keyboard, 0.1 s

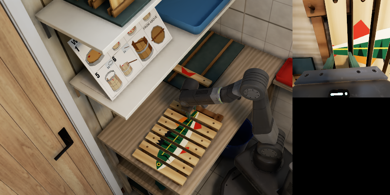R 25 1564 1034, 0 100 0, -58 0 -81, 42. Base. Camera 1604, -11 80 59, 99 14 0

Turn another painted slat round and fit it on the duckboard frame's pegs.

> f1 x13
